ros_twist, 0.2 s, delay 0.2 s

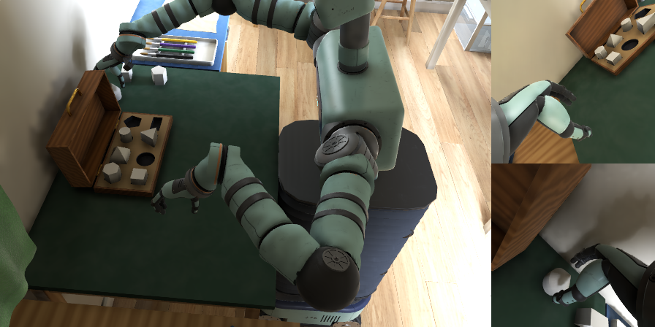R 741 -240 866, 0 0 -100, 100 -4 0, 63, tips 13 1 105, 18 77 105, 3 77 105. L 435 281 963, 0 0 -100, -100 1 0, 55, tips 12 -6 105, 18 -73 106, 3 -73 105. Base. Camera 299 790 1728, -1 -65 -76, -100 -5 5

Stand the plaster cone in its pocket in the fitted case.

right_twist: {linear: {x: 0.005, y: 0.001, z: -0.050}, angular: {x: 0.00, y: 0.00, z: 0.00}}
right_gripper: {position: 0.063}
right_thumb: {thumb_x: 0.000, thumb_y: 0.000, thumb_z: 0.000}
right_index: {index_x: 0.000, index_y: 0.000, index_z: 0.000}
right_middle: {middle_x: 0.000, middle_y: 0.000, middle_z: 0.000}
left_twist: {linear: {x: 0.000, y: 0.000, z: 0.000}, angular: {x: 0.00, y: 0.00, z: 0.00}}
left_gripper: {position: 0.055}
left_thumb: {thumb_x: 0.000, thumb_y: 0.000, thumb_z: 0.000}
left_index: {index_x: 0.000, index_y: 0.000, index_z: 0.000}
left_middle: {middle_x: 0.000, middle_y: 0.000, middle_z: 0.000}
cmd_vel: {linear: {x: 0.000, y: 0.000}, angular: {z: 0.00}}
